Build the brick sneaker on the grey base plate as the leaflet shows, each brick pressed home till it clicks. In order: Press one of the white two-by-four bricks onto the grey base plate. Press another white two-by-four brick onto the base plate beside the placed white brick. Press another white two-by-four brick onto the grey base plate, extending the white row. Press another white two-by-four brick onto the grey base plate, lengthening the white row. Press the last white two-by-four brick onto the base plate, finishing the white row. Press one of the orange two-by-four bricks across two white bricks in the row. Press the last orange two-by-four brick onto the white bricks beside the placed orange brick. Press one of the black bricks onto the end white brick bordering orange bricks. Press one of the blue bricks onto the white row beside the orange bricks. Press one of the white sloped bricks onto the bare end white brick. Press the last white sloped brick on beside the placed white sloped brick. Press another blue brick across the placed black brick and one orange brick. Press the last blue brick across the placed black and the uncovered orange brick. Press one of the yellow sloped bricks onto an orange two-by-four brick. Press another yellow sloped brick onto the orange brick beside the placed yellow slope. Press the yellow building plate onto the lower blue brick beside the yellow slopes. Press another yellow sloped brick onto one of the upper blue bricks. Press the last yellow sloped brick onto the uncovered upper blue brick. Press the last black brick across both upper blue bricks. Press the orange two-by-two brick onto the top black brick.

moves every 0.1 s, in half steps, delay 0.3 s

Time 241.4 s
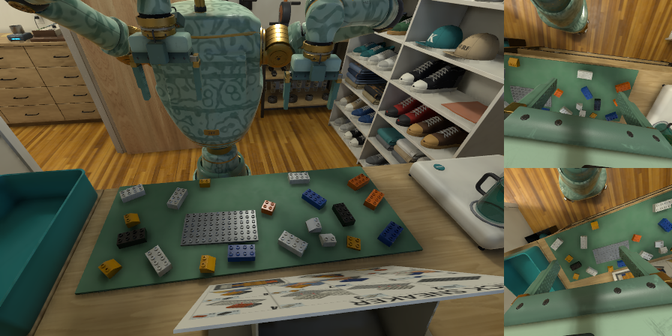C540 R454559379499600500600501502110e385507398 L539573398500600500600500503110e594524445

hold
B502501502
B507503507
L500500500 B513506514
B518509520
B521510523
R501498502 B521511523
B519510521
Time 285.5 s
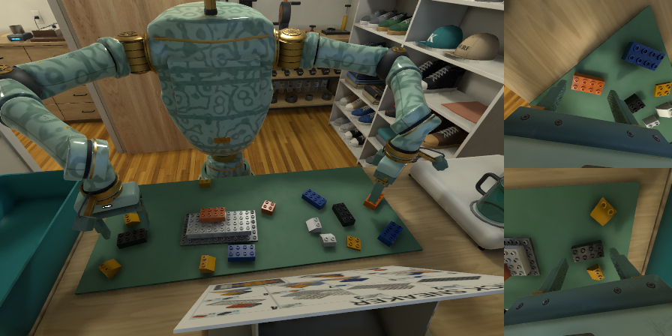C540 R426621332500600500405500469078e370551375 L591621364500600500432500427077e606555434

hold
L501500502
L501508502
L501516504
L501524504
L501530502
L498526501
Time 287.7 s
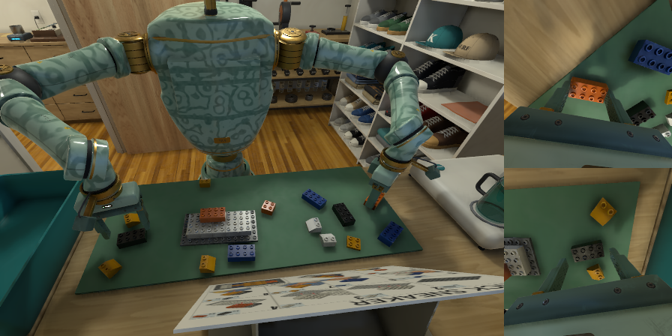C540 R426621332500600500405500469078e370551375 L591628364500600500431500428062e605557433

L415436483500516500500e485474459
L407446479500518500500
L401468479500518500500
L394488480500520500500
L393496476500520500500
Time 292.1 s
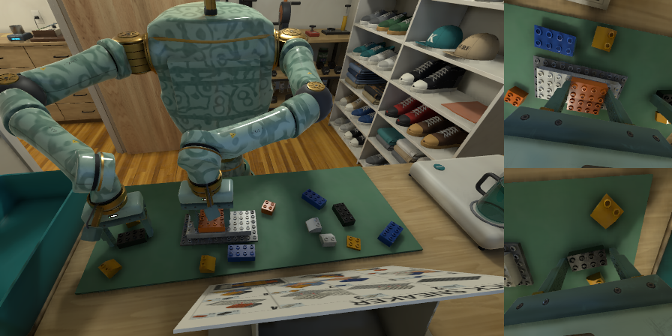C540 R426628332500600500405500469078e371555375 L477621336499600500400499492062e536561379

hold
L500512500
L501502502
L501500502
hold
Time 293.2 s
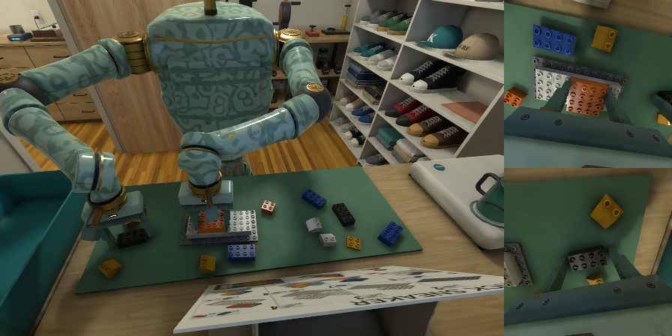C540 R426628332500600500405500469078e371555375 L477622336500600500400500492062e535561379

R501496502500500500490 L501496502
R503488501500496500490 L501486502
R507472502500492500500 L507472502500498500500
R518448504500482500500 L528452500500494500500
R530430506500470500500 L555438499500492500500e549454499
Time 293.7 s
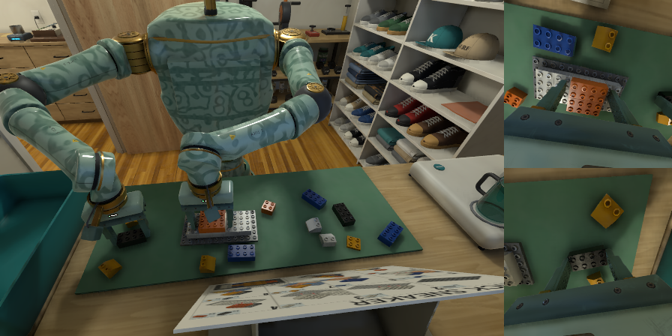C540 R426628332500600500405500469063e371555375 L477622336500600500400500492077e535561379

R537442508500464500500 L583450499500488500500
R537468508500462500500 L600474499502484499500
R537488508500462500500 L608492498502482499500
R537496508500462500500 L611498495500482500500
R540498509500460500500 L612500497500482500500
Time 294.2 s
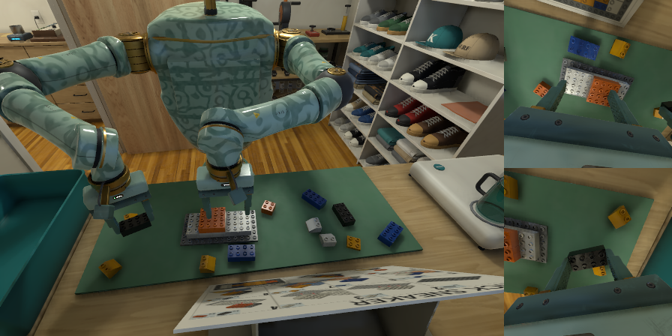C540 R433615334500600500415500447063e373548373 L490610336499600499401499485077e546553379

R539498507500460500500 L613500499502482499500
R537500508500462500500 L610498498502482499500
R535500508500462500500 L608498498500482500500
R537498508500462500500 L610500498499482498500
R537498508499462498500 L610502498501482497500
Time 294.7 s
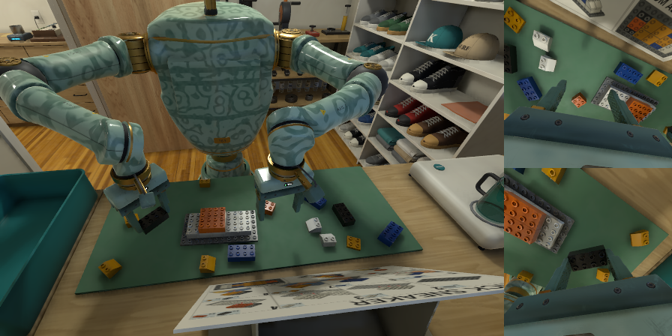C540 R443614336500600500440500420063e380546370 L520610336499600500405499468077e568553387

R537502508499462498500 L609506496502482499500
R535502508500462500500 L607512496500482500500
R537502508500462500500 L607522496500482500500e537506535
R538502509500462500500 L606528497499482498500
R535502508500464500500 L603530496499482498500
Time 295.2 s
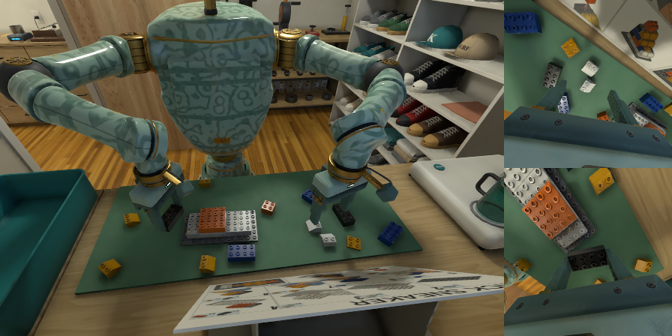C540 R453614338500600500471500404063e387545367 L550611335500600500412500453077e583554398

R530500506500466500500 L603530496500484500500
R523500504500476500500 L601526497500484500500
R512500504500488500500 L591520498499484498500
R503500503499494498500 L565512497497488499500
L536504499
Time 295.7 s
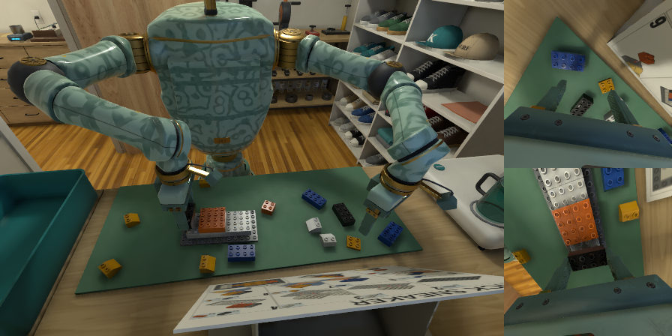C540 R462615339500600500504500400063e396544365 L578619335499600501420500439077e590557406

R500498500500500500500 L513500500499498498500
L504498500
hold
hold
hold
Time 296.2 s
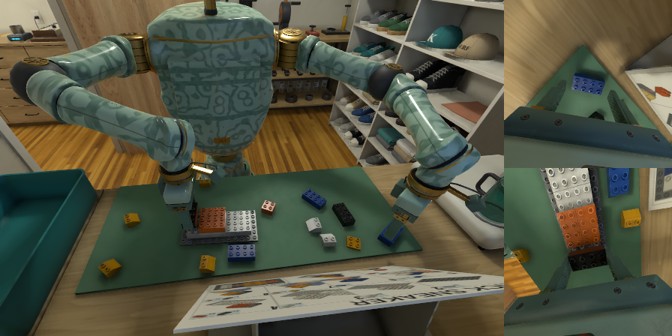C540 R463615340500600500508500400063e397544365 L591621335500600500425500434077e592559407

hold
L498500501
L496498501
hold
L500498500
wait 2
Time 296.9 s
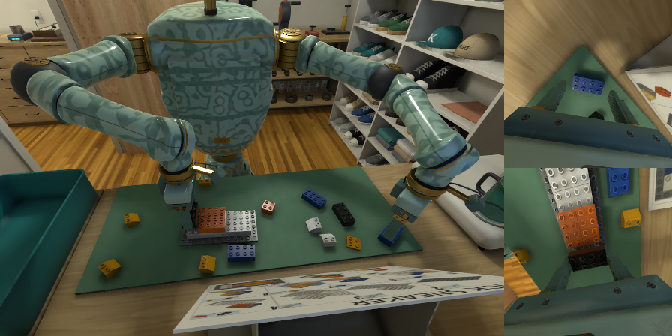C540 R463615340500600500508500400063e397544365 L590621335500600500425500434077e591559407

R500508504500502500500 L499508503
R501516508 L497518503
R502522506 L499526503
R503522503 L499530503
R501518502 L499526503
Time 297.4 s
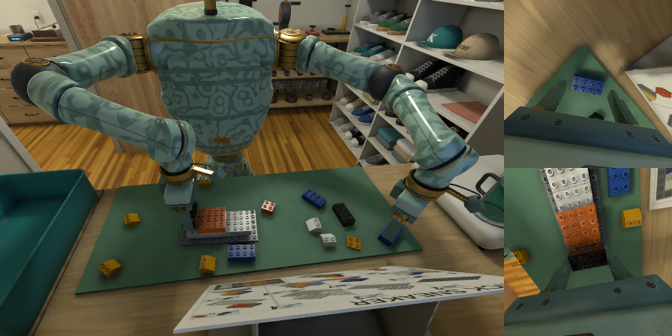C540 R463616340500600500507500400063e397545365 L590622335500600500425500434077e591559407

R499512503 L501516502
R500506500 L500506500
R504502499 L500502500
R503502501
R500504504
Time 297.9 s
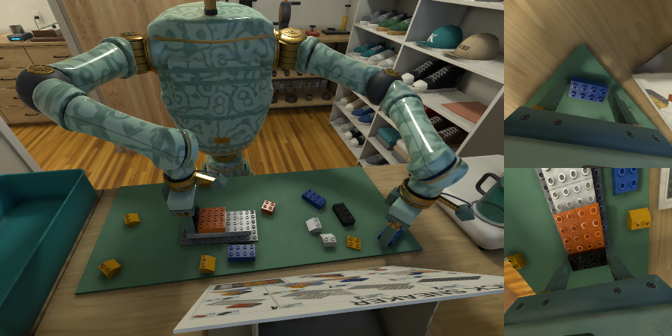C540 R463621341500600500507500400063e398548365 L590628336500600500425500434077e591562407

R500514504
R499526503
R499528503
R499522503
R499512503
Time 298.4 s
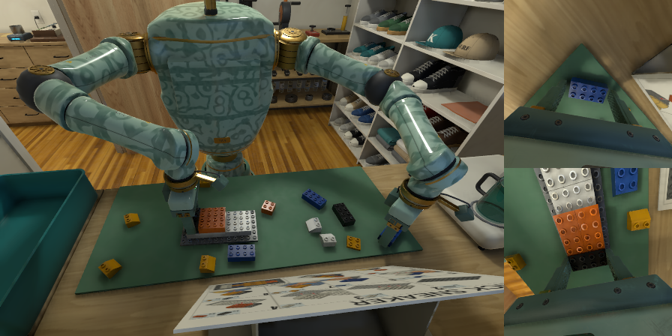C540 R463621340500600499507499400063e398548365 L590628336500600500425500434077e591562407

R499502503
R499500503
hold
hold
hold
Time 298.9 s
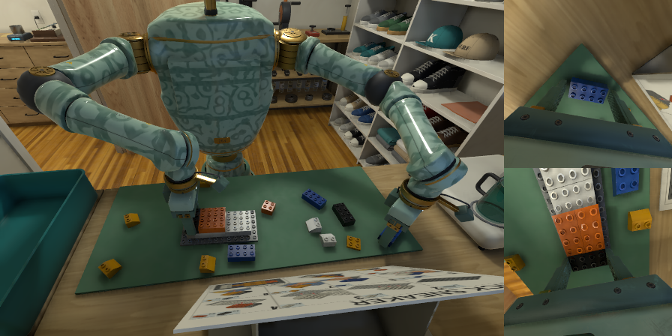C540 R463622340500600500507500400063e398549364 L590629335500600500425500434077e591562407

R501498502500500500510 L499498503500500500460
R501498502500500500509 L499498503500500500460
L501498502500500500460
L500500500500500500490
R498496501 L498498501500498500490
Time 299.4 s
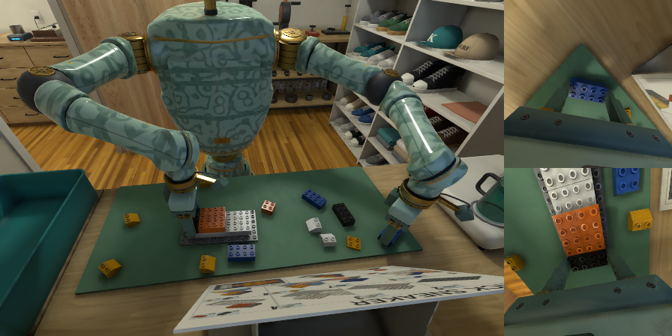C540 R463622341500600500507500400073e398548365 L590629336500600500425500434062e591562407

R498484501 L490488502500496500490
R497468499 L480476503500494500500e503482503
R491452488 L455456506500490500500e504472500
R479444473500502500500 L433440508501484502500e504466499
R460460444 L416444510501478502500
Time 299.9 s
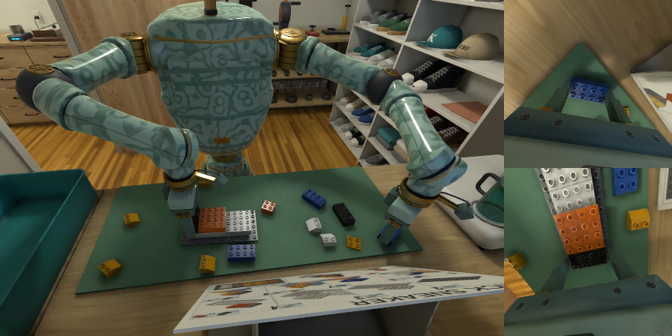C540 R463620340500600500507500400072e398548365 L589627336500600500426500432062e591562407

R442484419500502500500 L405458510503474501500
R434500407501502502500 L397478510503474501500
R436504413500502500500 L395492509500474500500
R454506438500502500500 L395498509500472500500
R472504464 L393498512501472502500
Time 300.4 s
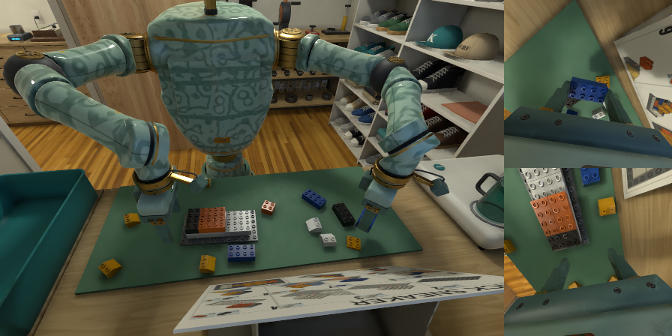C540 R454611326500600500506500400072e395542365 L569615337500600500440500420062e591554406

R488502485 L393500512501472502500
R496500495 L395500509501472502500
R500500500 L395500509500472500500e449484459
L395498509500472500500
L395498511501472502500
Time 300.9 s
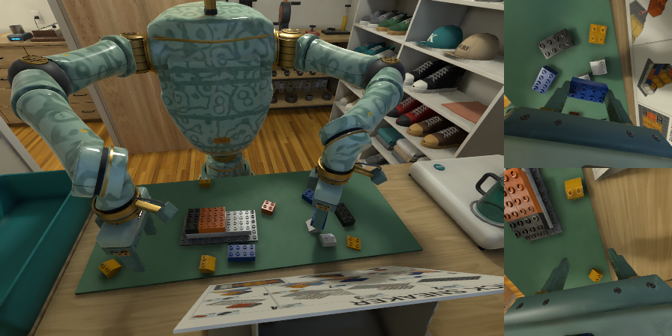C540 R446612314500600501505501400072e396544365 L540615338500600500462500407062e583552398

L397500510501472502500
L395502509500472500500
L397502509500472500500
L403502508500474500500
L412502509500476500500
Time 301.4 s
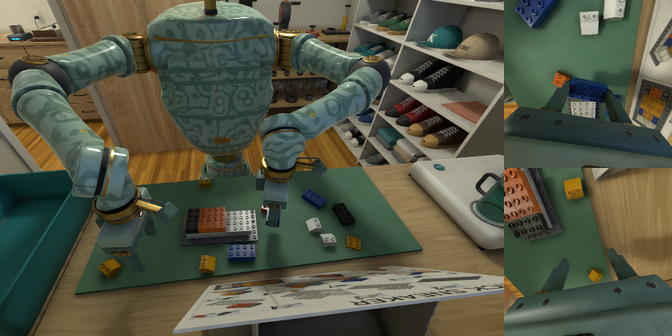C540 R446612314500600500505500400072e396544365 L512615340500600500488500401062e568549387

L439500508501484502500
L467498504499492503500
L487498500
hold
L501500502500500500500
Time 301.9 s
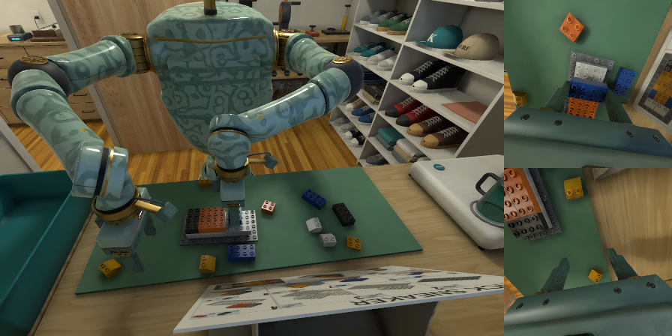C540 R446612314500600500505500400072e396544365 L490615341500600501507501400062e550548380

hold
L501500502
L500506500499500498500
L498512501
L496518501501502497500
L496520501
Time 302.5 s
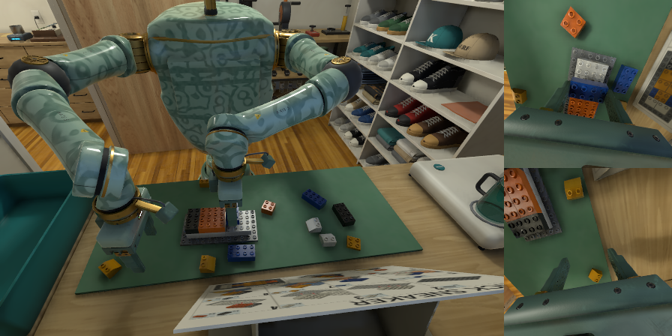C540 R446612314500600500505500400072e396544365 L489616341500600500508500400062e549548380

L497520499
L499514498498500501500
L499506503
L498500505
L498500501
